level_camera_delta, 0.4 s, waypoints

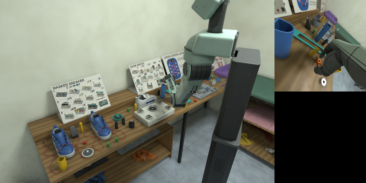R 353 879 1531, 0 100 0, 82 0 57, 26, tips 19 25 149, 20 87 150, 8 52 89, -13 48 80. Base. Camera 952, -1 47 88, 100 1 0

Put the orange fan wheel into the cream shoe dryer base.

R522490503500504500499t500500500i500500500m500500500r500500500 B500500500
